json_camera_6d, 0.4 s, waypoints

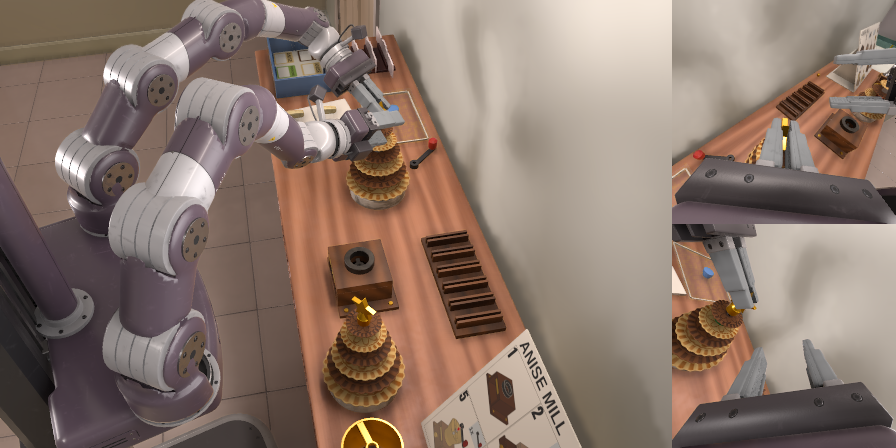R 97 -182 1216, 75 -22 63, 47 -49 -73, 52. L 90 -238 1315, 64 76 -5, -69 55 -48, 11. Base. Camera 1035, -3 -68 -73
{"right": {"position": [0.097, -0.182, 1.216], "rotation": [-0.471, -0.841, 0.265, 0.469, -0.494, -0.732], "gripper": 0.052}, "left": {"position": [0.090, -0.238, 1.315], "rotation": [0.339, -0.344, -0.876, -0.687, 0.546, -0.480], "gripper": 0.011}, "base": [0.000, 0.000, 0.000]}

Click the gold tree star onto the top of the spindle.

{"right": {"position": [0.098, -0.182, 1.216], "rotation": [-0.470, -0.841, 0.268, 0.465, -0.494, -0.735], "gripper": 0.052}, "left": {"position": [0.090, -0.229, 1.324], "rotation": [0.338, -0.347, -0.875, -0.688, 0.544, -0.481], "gripper": 0.000}, "base": [0.000, 0.000, 0.000]}
